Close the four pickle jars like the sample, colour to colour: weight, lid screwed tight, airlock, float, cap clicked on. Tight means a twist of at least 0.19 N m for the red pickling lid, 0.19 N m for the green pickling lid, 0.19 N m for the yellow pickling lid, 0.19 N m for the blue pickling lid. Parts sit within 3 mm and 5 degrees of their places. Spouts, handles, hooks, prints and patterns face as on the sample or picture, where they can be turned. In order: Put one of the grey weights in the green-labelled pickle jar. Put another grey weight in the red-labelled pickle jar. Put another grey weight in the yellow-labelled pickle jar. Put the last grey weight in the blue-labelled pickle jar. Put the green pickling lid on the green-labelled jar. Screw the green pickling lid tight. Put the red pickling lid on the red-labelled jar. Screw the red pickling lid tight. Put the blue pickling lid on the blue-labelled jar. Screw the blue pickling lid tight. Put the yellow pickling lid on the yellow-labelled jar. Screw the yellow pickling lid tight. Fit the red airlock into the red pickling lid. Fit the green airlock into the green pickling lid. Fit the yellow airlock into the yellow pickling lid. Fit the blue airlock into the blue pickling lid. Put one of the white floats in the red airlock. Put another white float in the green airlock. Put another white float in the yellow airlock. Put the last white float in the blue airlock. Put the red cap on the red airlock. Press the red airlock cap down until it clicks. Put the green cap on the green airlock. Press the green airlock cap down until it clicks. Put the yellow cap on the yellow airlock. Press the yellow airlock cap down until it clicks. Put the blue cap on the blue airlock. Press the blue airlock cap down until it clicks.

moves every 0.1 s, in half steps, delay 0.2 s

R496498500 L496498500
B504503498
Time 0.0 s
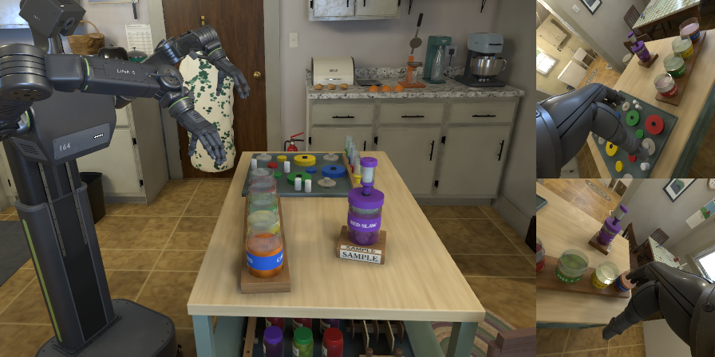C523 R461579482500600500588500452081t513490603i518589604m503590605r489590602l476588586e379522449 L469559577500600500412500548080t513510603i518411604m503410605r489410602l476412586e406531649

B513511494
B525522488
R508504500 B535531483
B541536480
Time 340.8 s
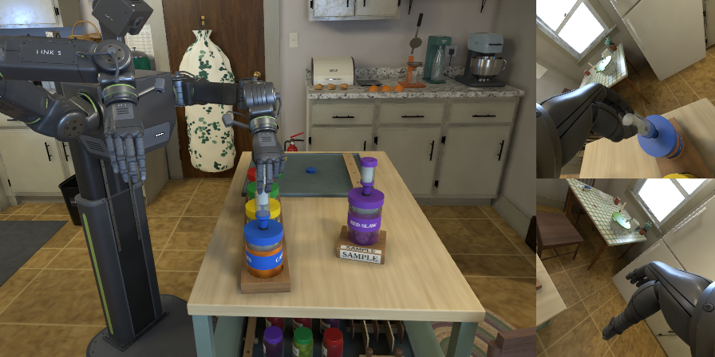C523 R439561421500600500532500405081t513490603i518589604m503590605r489590602l476588586e355514434 L496584443497600494481505598016t512477605i520449606m505449605r492464547l482465542e489554543

Lt500502500i500497500m500497500
Lt500507500i500490499m500491500r500500502l500501503
Lr500501503l500501502
Lt501503500r500502506l501502505
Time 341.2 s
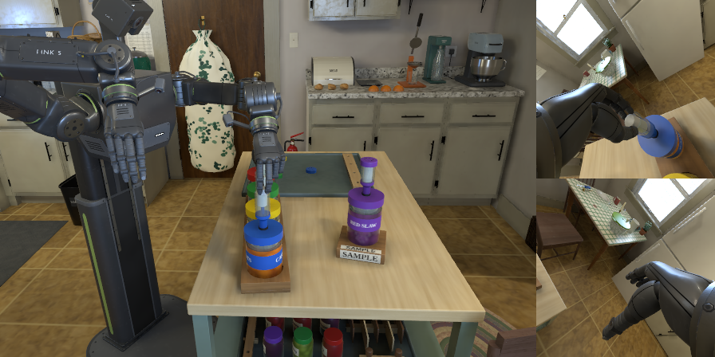C523 R439561421500600500532500405081t513490603i518589604m503590605r489590602l476588586e355514434 L496584443497600494483505598021t512479605i520446606m505446605r492464547l482465542e489554543

Ll500501502
Lm501499500r500500503l501502503
Lr500500502l500501502
L498494500500504500500l501501502
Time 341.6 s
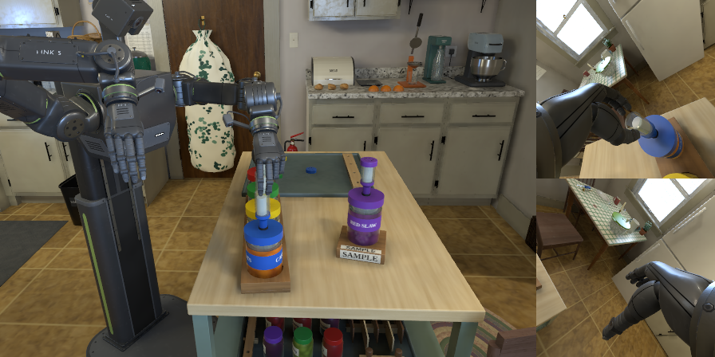C523 R439561421500600500532500405081t513490603i518589604m503590605r489590602l476588586e355514434 L496584443497600494483505598034t513484605i520437605m505438605r492466552l482467547e489554543

L496490496502512500500r500500502
L492490488504524498500l500500501
L490494480506534496500i500501500
L487496474506542494500e457486445
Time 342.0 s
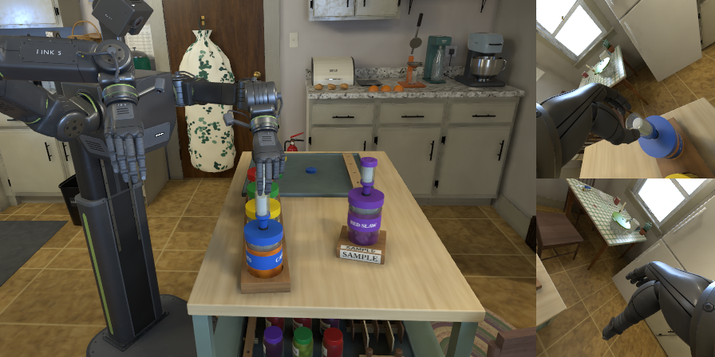C523 R439561421500600500532500405081t513490603i518589604m503590605r489590602l476588586e355514434 L496583443497600495485505599034t513484605i520437605m506437605r492466555l483468549e489554542

L487498474506544494500l500499501e451478441
L489498478506538496500e447478443
L492498484504530496500e453478453
L494498492e465490465
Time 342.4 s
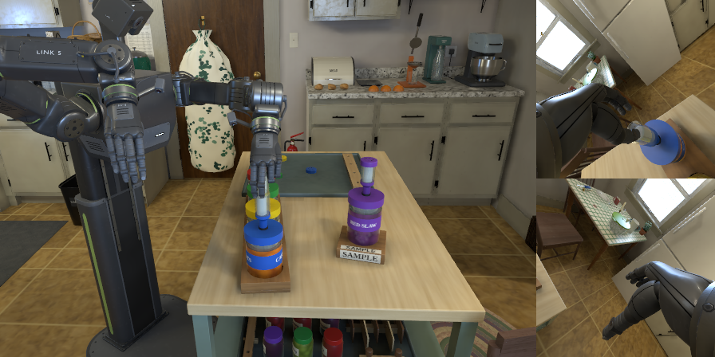C523 R439561421500600500532500405081t513490603i518589604m503590605r489590602l476588586e355514434 L494583439499600499507501600034t513484605i520438605m506437605r492466555l482467550e483552535

L496498498500510498500e480494480
hold
hold
hold
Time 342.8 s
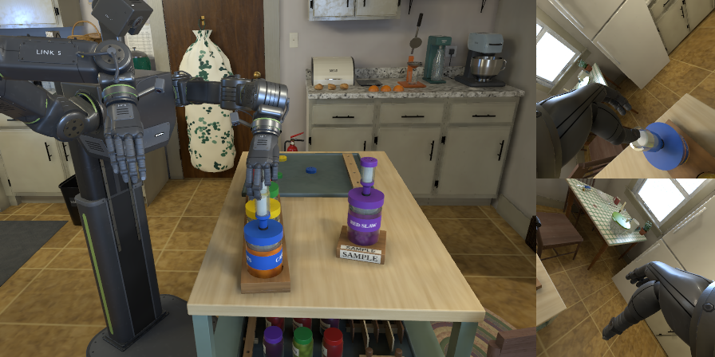C523 R439561421500600500532500405081t513490603i518589604m503590605r489590602l476588586e355513434 L493583437500600500517500599034t513484605i520438605m506437605r492466555l482467550e478550530

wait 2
L498502504
L498508504
L498512504
L498514506
L498514506
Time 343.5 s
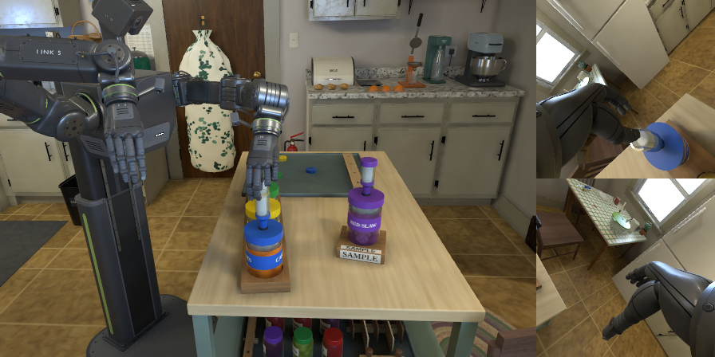C523 R439561421500600500532500405081t513490603i518589604m503590605r489590602l476588586e355513434 L493583437500600500517500599034t513484605i520438605m506437605r492466555l482467550e478550529

L498516506
L498516504e498502498
L498516504e498500498
L498514504
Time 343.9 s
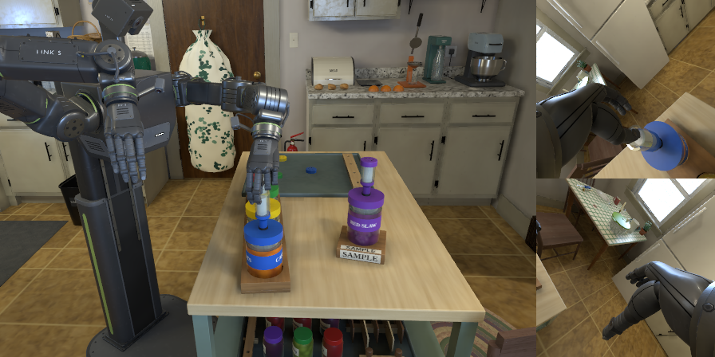C523 R439561421500600500532500405081t513490603i518589604m503590605r489590602l476588586e355513434 L493586437500600500517500599034t513484605i520438605m506437605r492466555l482467550e478551530

L498498504
hold
Lt500501500
hold
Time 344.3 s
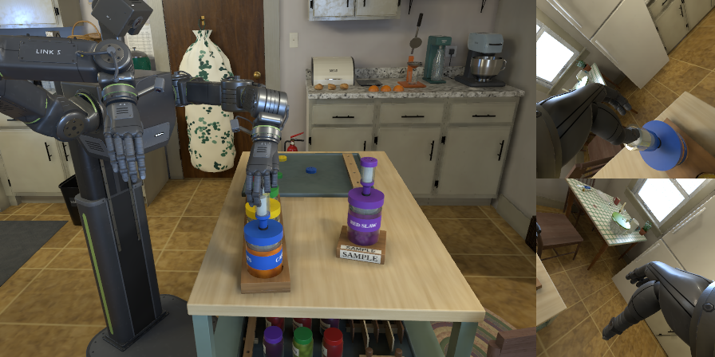C523 R439561421500600500532500405081t513490603i518589604m503590605r489590602l476588586e355514434 L493587437500600500517500599033t512483604i520438605m506437605r492466555l482467550e478551530

hold
hold
L500498504
L502498504
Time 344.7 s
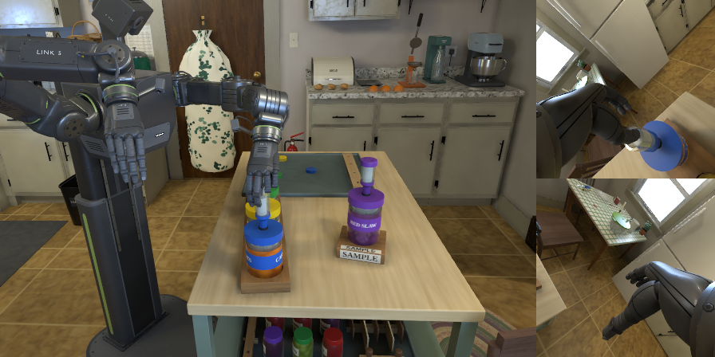C523 R439561421500600500532500405081t513490603i518589604m503590605r489590602l476588586e355514434 L493587437500600500517500599034t513484605i520438605m506437605r492466555l482467550e478551530

hold
L504498504
hold
hold
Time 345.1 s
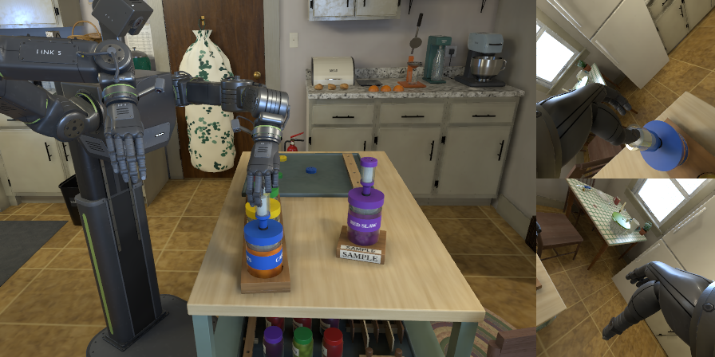C523 R439561421500600500532500405081t513490603i518589604m503590605r489590602l476588586e355514434 L494587436500600500517500599034t513484605i520438605m506437605r492466555l482467550e478551530

L498496504
L498490504
L498476504
L498466506
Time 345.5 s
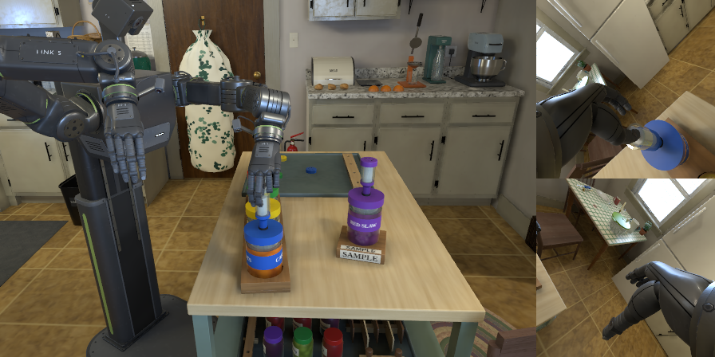C523 R439561421500600500532500405081t513490603i518589604m503590605r489590602l476588586e355514434 L494587436500600500517500599034t513484605i520438605m506437605r492466555l482467550e478551530

L498468506
hold
hold
hold
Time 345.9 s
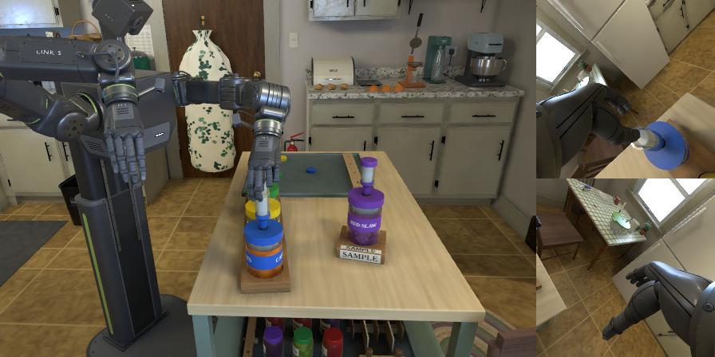C523 R439561421500600500532500405081t513490603i518589604m503590605r489590602l476588586e355514434 L494582436500600500517500599034t513484605i520438605m506437605r492466555l482467550e477548529

hold
L496502504
L494504506
hold
hold
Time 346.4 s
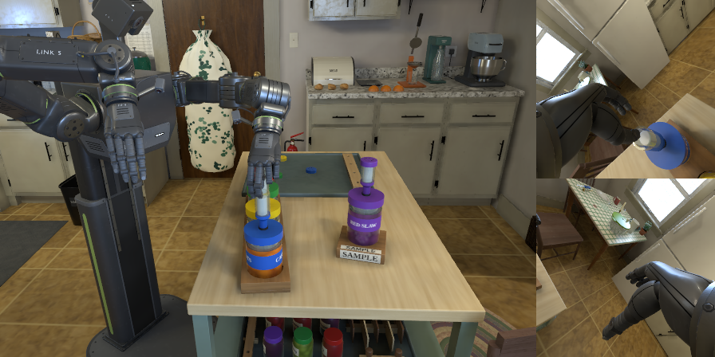C523 R439561421500600500532500405081t513490603i518589604m503590605r489590602l476588586e355514434 L494582436500600500517500599034t513484605i520438605m506437605r492466555l482467550e477548529

hold
hold
L498500504
L498504504
L498508504
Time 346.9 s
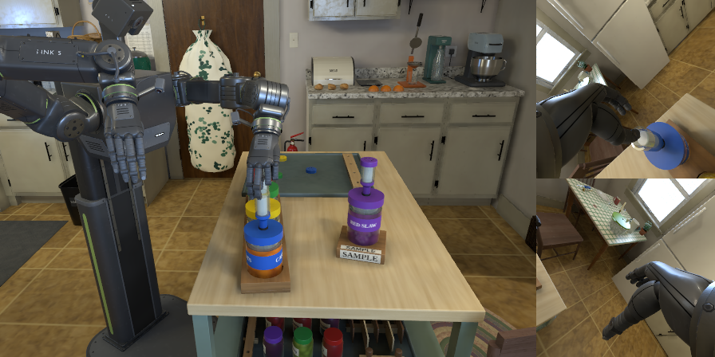C523 R439561421500600500532500405081t513490603i518589604m503590605r489590602l476588586e355514434 L494583437500600500517500599034t513484605i520438605m506437605r492466555l482467550e477549530

L498512506
L498514506
L498516506
L498516504
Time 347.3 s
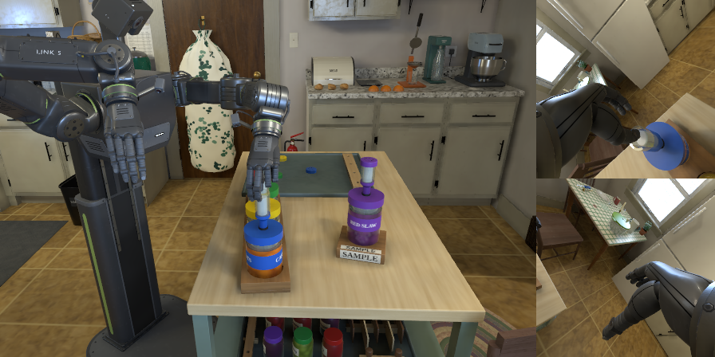C523 R439561421500600500532500405081t513490603i518589604m503590605r489590602l476588586e355514434 L494584437500600500517500599034t513484605i520438605m506437605r492466555l482467550e478549530

L498516504
L498514504
L498514504
L498498504
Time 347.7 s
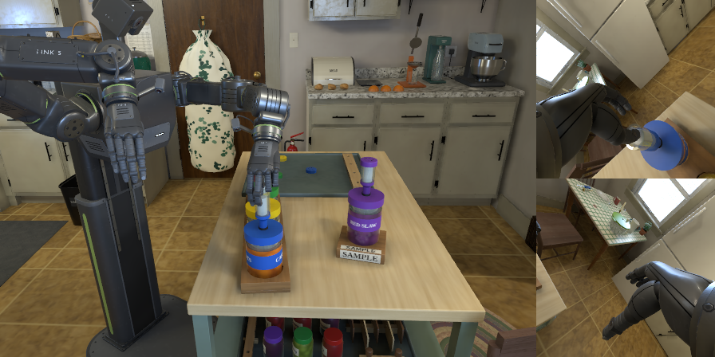C523 R439561421500600500532500405081t513490603i518589604m503590605r489590602l476588586e355514434 L494587437500600500517500599034t513484605i520438605m506437605r492466555l482467550e478551530

hold
hold
hold
hold
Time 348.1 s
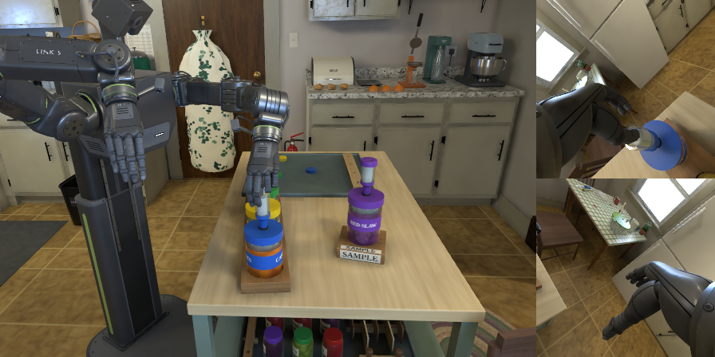C523 R439561421500600500532500405081t513490603i518589604m503590605r489590602l476588586e355514434 L493587437500600500517500599034t512484604i520438605m506437605r492466555l482467550e478551530

hold
L500498506t500499500
hold
L502498504
L502498504
hold
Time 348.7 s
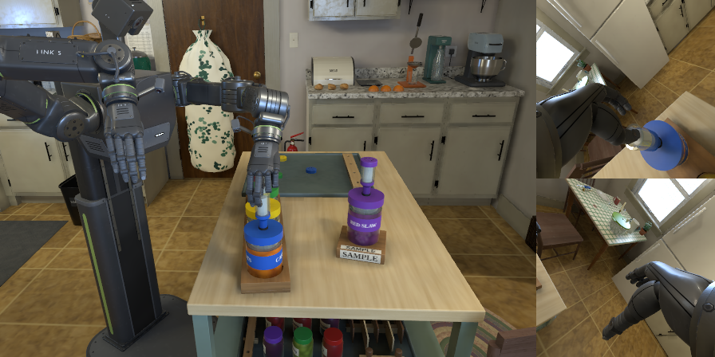C523 R439561421500600500532500405081t513490603i518589604m503590605r489590602l476588586e355514434 L494587437500600500517500599034t513484604i520438605m506437605r492466555l482467550e478551530

L500498504
L500496504
L500492504
L498478504
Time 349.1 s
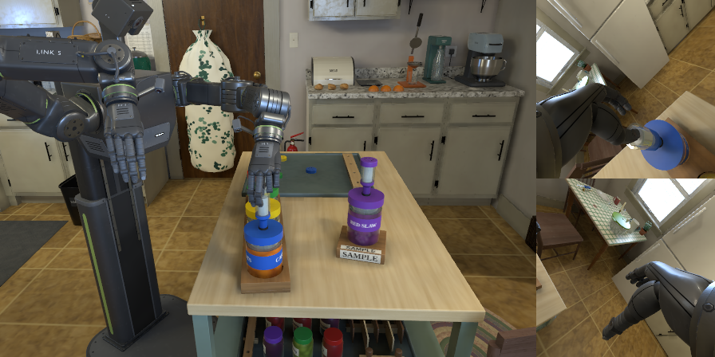C523 R439561421500600500532500405081t513490603i518589604m503590605r489590602l476588586e355514434 L494587436500600500517500599033t513484604i520438605m506437605r492466555l482467550e478551530

L498464506
L498466506
hold
hold
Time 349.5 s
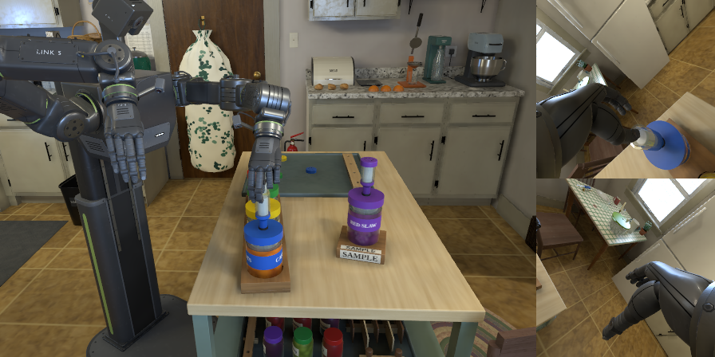C523 R439561421500600500532500405081t513490603i518589604m503590605r489590602l476588586e355514434 L494583437500600500517500599033t513484604i520438605m506437605r492466555l482467550e477549529

hold
hold
hold
L498480508
L500462516t500503500i500497500m500497500e502474508
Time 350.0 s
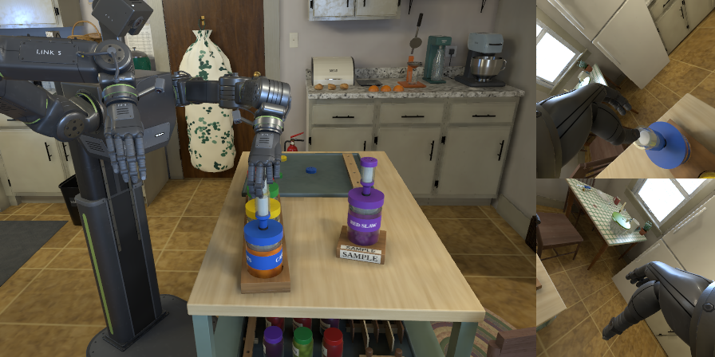C523 R439561421500600500532500405081t513490603i518589604m503590605r489590602l476588586e355514434 L494582437500600500517500599033t513484604i520438605m506437605r492466555l482467550e477549529

L507444546500498500500t500508500i500491500m500492500e537464547
L514442582500496500500t500509500i500491500m500491500e570462590
L523458617t500507500
L527482641500494502500
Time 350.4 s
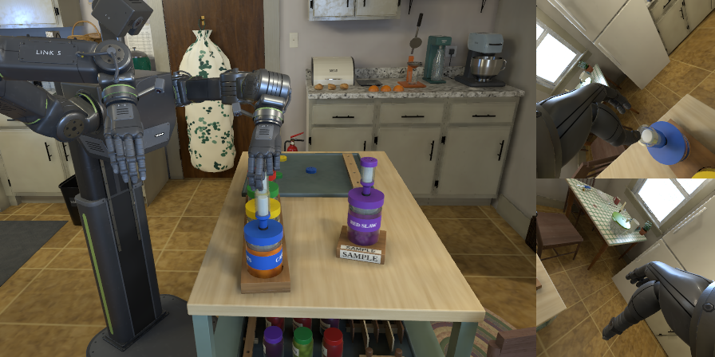C523 R439561420500600501532500405081t513490603i518589604m503590605r489590602l476588586e355514434 L495576439500600500517500599043t513488605i520432605m506433605r492466555l482467550e478546531

L530504653
L530520655500496502500e570512658
L528530655500496500500
L528534655
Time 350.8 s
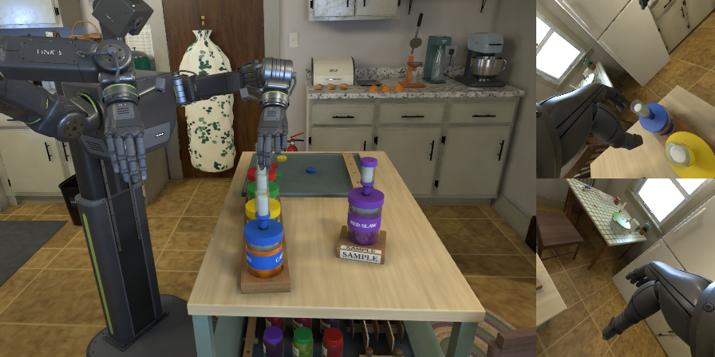C523 R439561421500600500532500405081t513490603i518589604m503590605r489590602l476588586e355514434 L500573459500600500514500599052t513493605i520429605m506428605r492466555l482467550e493543551

L526536657502496502500
L526536657502496502500
L522536658502496502500e503528646
L520536658e491524646
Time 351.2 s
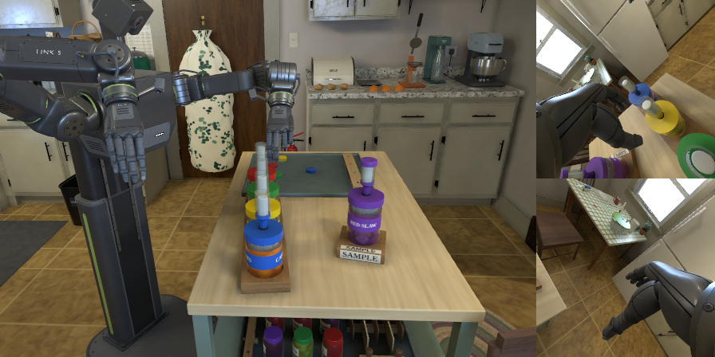C523 R439561421500600500532500405081t513490603i518589604m503590605r489590602l476588586e355514434 L504578482501600499512501599052t513493605i520429605m506428605r492466555l482467550e500546575

L516534658502496500500
L512534656
L510534656502496500500
L506534656
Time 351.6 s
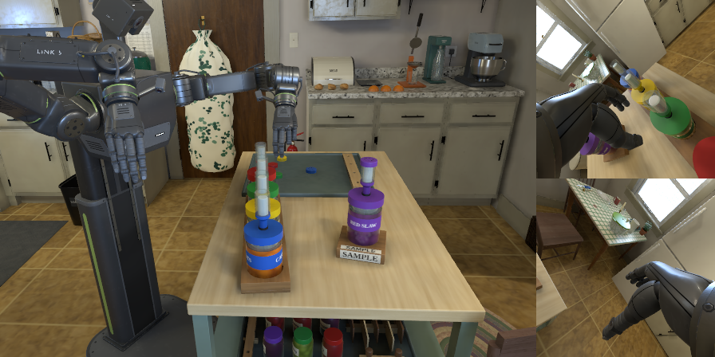C523 R439561421500600500532500405081t513490603i518589604m503590605r489590602l476588586e355514434 L508584508500600499510501600052t513493605i520429605m506428605r492466555l482467550e499551604

L504534658502496502500
L502534658502496502500
L500532658
L496530656500496500500
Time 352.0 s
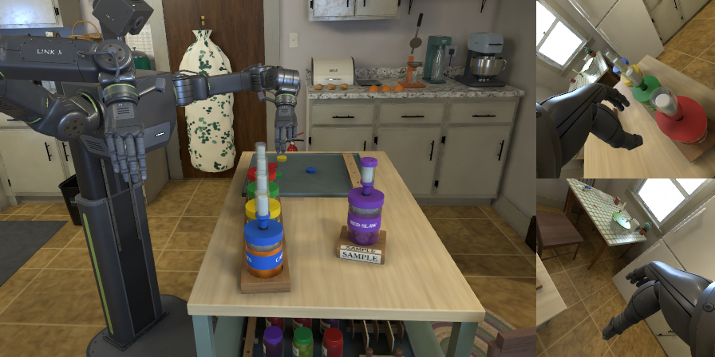C523 R439561421500600500532500405081t513490603i518589604m503590605r489590602l476588586e355514434 L509589528500600500508500600052t513493605i520429605m506428605r492466555l482467550e494554620

L492530656
L490530656502496500500
L486530656502496500500
L484530656e386500581
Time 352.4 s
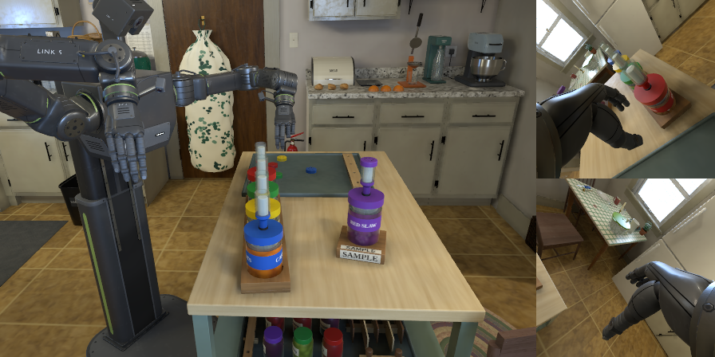C523 R439561421500600500532500405081t513490603i518589604m503590605r489590602l476588586e355514434 L509594552500600499506501600052t513493605i520429605m506428605r492466555l482467550e480556639

L482530656502496500500e386502571
L482530656e387504561
L482530656502496500500e391504549
L484534656500496502500
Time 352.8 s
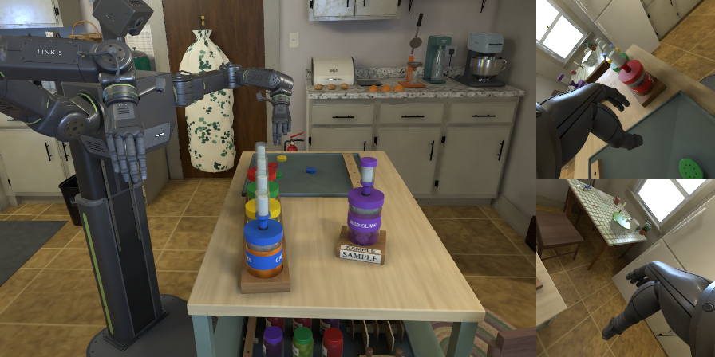C523 R439561421500600500532500405081t513490603i518589604m503590605r489590602l476588586e355514434 L507599575500600499504501600052t513493605i520429605m506428605r492466555l482467550e463556652

L482542652500496502500
L484554648502496500500
L483572636502496500500
L485592622502496500500
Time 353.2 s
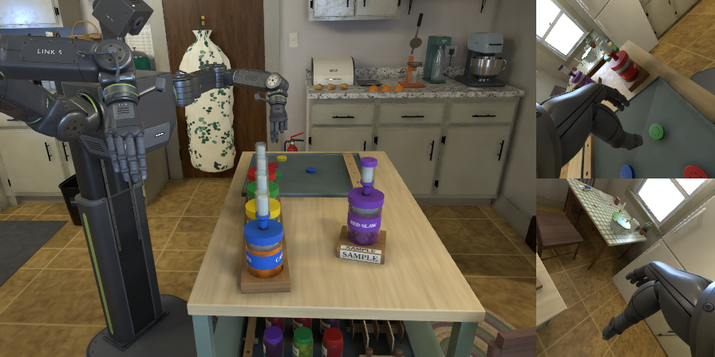C523 R439561421500600500532500405081t513490603i518589604m503590605r489590602l476588586e355514434 L505604598500600499502501600052t513493605i520429605m506428605r492466555l482467550e447556659

L488610596502494500500
L492618568
L493606542e506518498
L495584522
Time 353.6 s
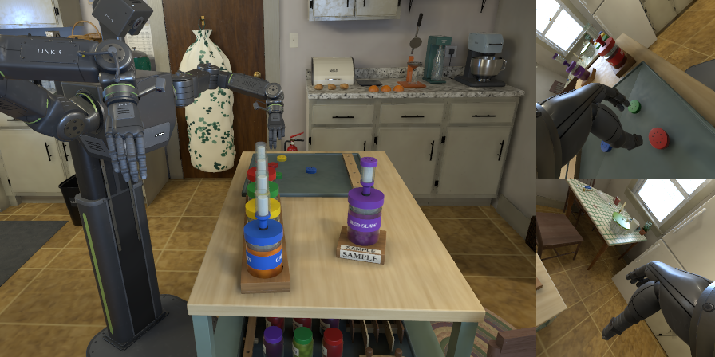C523 R439561421500600500532500405081t513490603i518589604m503590605r489590602l476588586e355514434 L504618616500600499499501600052t513493605i520429605m506428605r492466555l482467550e439557661

L496552508
L496526502
hold
hold
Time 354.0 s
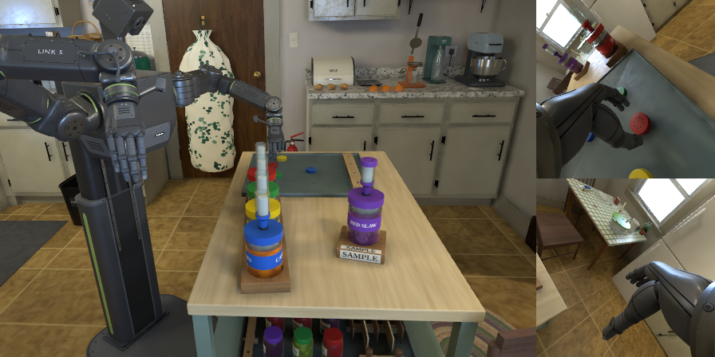C523 R439561421500600500532500405081t513490603i518589604m503590605r489590602l476588586e355514434 L504631620500600500498500600052t513493605i520429605m506428605r492466555l482467550e440559661

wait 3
L498498498
hold
L498498496
hold
hold
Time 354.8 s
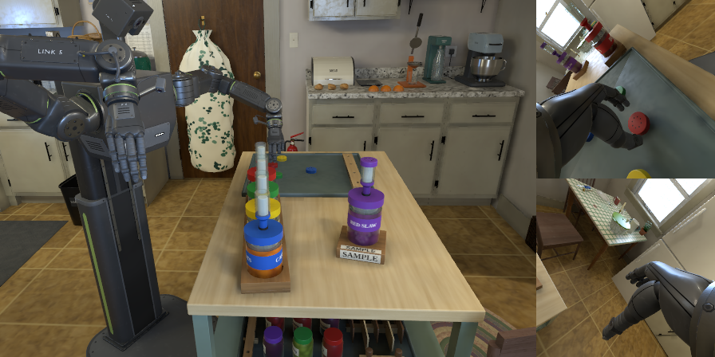C523 R439561421500600500532500405081t513490603i518589604m503590605r489590602l476588586e355514434 L504632620500600500498500600052t513493605i520429605m506428605r492466555l482467550e440559661

L496498500
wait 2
L498506500
L500514500
L500524500
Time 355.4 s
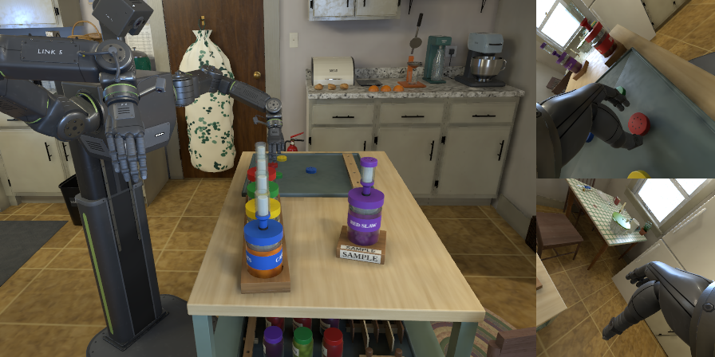C523 R439561421500600500532500405081t513490603i518589604m503590605r489590602l476588586e355514434 L503631619500600500498500600052t513493605i520429605m506428605r492466555l482467550e440559661

L498528500t500497500i500503500m500503500
L498530500t500495500i500505500m500505500
L498528500t500495500i500505500
L498520500t500495500i500505500m500505500
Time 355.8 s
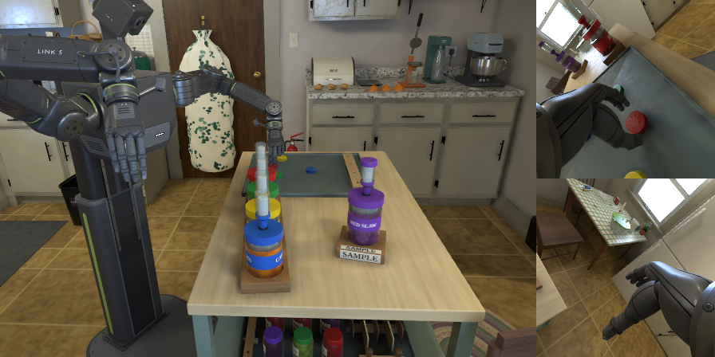C523 R439561421500600500532500405081t513490603i518589604m503590605r489590602l476588586e355514434 L504635619500600500498500600050t513492605i520430605m506429605r492466555l482467550e442560660

Lt500496500i500505500m500505500
Lt500496500i500505500m500505500
Lt500496500i500505500m500505500
Lt500501500i499500500m500505500
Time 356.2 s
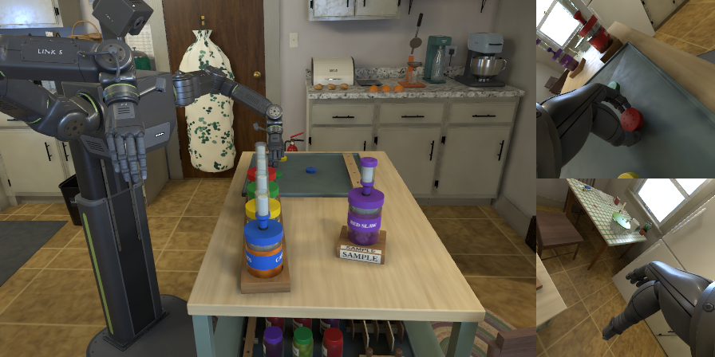C523 R439561421500600500532500405081t513490603i518589604m503590605r489590602l476588586e355514434 L504638619500600500498500600039t513487605i520435605m506435605r492466555l482467550e443560660

Lt500496499i499502499m500502499
Lt501489498i499504499m500503498r500500498l500500498
Lt501481497i499508499m499505498
L498496500m499507498r500500497l501500498
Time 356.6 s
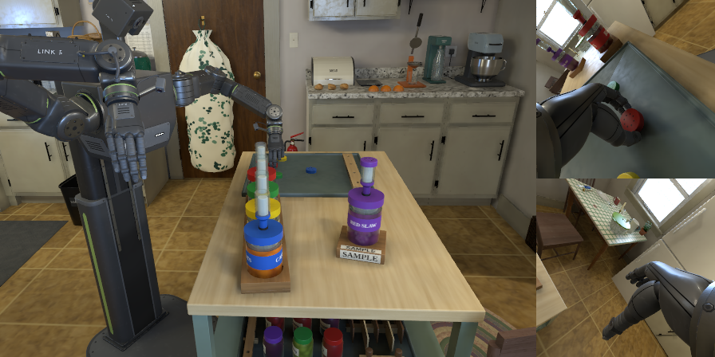C523 R439561421500600500532500405081t513490603i518589604m503590605r489590602l476588586e355514434 L504638619500600500498500600037t513488605i520437605m506438606r492466555l482467550e443560660

L498480498i499509499m500508498l501500498
L496462494i499510498m500509498r499500498
L496432480r499500498l500500498
L493410462m500508498r500500498l500500498
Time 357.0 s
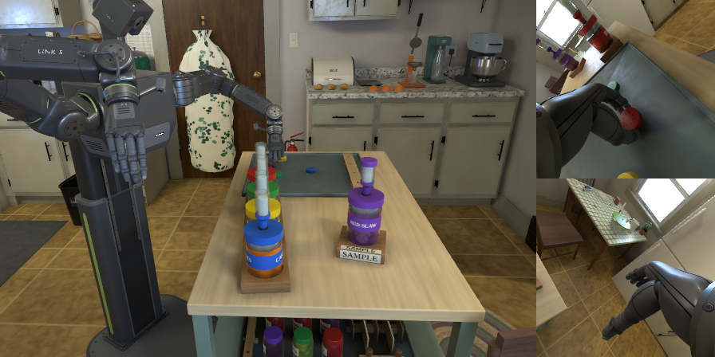C523 R439561421500600500532500405081t513490603i518589604m503590605r489590602l476588586e355514434 L504638619500600500498500600034t513484604i520437605m505438605r492466553l483467548e443560660

L492396436
L490394416t501483496r500500498l500500498
L488400398
L485406386e520494498
